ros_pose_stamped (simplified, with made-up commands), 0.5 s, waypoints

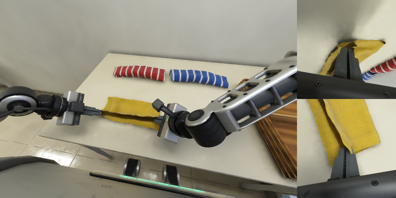R 301 1 34, 41 44 -80, 91 -22 35, 2. L 297 257 36, 39 -47 -79, 92 17 35, 2. Base. Head 9 51. Camera 115 11 400, 62 9 -78, 15 -99 0
right_pose: {position: {x: 0.3013, y: 0.0007, z: 0.0342}, orientation: {x: -0.715, y: -0.622, z: -0.317, w: 0.032}}
right_gripper: {position: 0.0018}
left_pose: {position: {x: 0.2973, y: 0.2572, z: 0.0359}, orientation: {x: 0.643, y: 0.696, z: -0.043, w: 0.317}}
left_gripper: {position: 0.0018}
base: {forward: 0.0000, left: 0.0000, turn_left: 0.000}
head: {pan: 0.150, tilt: 0.898}

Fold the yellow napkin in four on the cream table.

right_pose: {position: {x: 0.2984, y: -0.0001, z: 0.0284}, orientation: {x: -0.714, y: -0.620, z: -0.323, w: 0.033}}
right_gripper: {position: 0.0000}
left_pose: {position: {x: 0.2947, y: 0.2583, z: 0.0305}, orientation: {x: 0.642, y: 0.696, z: -0.042, w: 0.317}}
left_gripper: {position: 0.0000}
head: {pan: 0.149, tilt: 0.896}
